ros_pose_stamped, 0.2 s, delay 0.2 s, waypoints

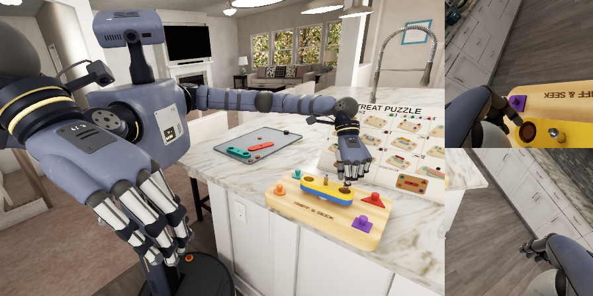R 366 -440 1232, 0 0 -100, 100 0 0, 96, tips 15 -12 123, 21 106 124, 4 106 125, -13 107 122, -28 104 102. L 665 46 1027, 0 0 -100, -21 98 0, 17, tips 15 -24 124, 15 -69 126, 6 -43 73, -10 -41 65, -22 -39 59. Base. Camera 540 -584 1409, -35 85 -40, 94 34 -9
right_pose: {position: {x: 0.3665, y: -0.4404, z: 1.2325}, orientation: {x: -0.707, y: -0.707, z: 0.000, w: 0.001}}
right_gripper: {position: 0.0960}
right_thumb: {thumb_x: 0.0149, thumb_y: -0.0120, thumb_z: 0.1231}
right_index: {index_x: 0.0211, index_y: 0.1056, index_z: 0.1242}
right_middle: {middle_x: 0.0039, middle_y: 0.1063, middle_z: 0.1253}
right_ring: {ring_x: -0.0125, ring_y: 0.1067, ring_z: 0.1216}
right_little: {little_x: -0.0282, little_y: 0.1044, little_z: 0.1022}
left_pose: {position: {x: 0.6650, y: 0.0456, z: 1.0273}, orientation: {x: 0.105, y: -0.994, z: 0.001, w: 0.000}}
left_gripper: {position: 0.0174}
left_thumb: {thumb_x: 0.0148, thumb_y: -0.0240, thumb_z: 0.1239}
left_index: {index_x: 0.0154, index_y: -0.0693, index_z: 0.1255}
left_middle: {middle_x: 0.0064, middle_y: -0.0435, middle_z: 0.0728}
left_ring: {ring_x: -0.0097, ring_y: -0.0407, ring_z: 0.0646}
left_little: {little_x: -0.0217, little_y: -0.0393, little_z: 0.0592}
base: {forward: 0.0000, left: 0.0000, turn_left: 0.000}

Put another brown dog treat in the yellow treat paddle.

right_pose: {position: {x: 0.3660, y: -0.4397, z: 1.2326}, orientation: {x: -0.707, y: -0.707, z: 0.000, w: 0.000}}
left_pose: {position: {x: 0.6342, y: 0.1349, z: 1.0344}, orientation: {x: 0.232, y: -0.973, z: 0.000, w: -0.001}}
left_gripper: {position: 0.0172}
left_thumb: {thumb_x: 0.0150, thumb_y: -0.0238, thumb_z: 0.1239}
left_index: {index_x: 0.0153, index_y: -0.0683, index_z: 0.1254}
left_middle: {middle_x: 0.0064, middle_y: -0.0435, middle_z: 0.0741}
left_ring: {ring_x: -0.0097, ring_y: -0.0408, ring_z: 0.0653}
left_little: {little_x: -0.0216, little_y: -0.0397, little_z: 0.0589}
base: {forward: 0.0004, left: 0.0000, turn_left: 0.000}
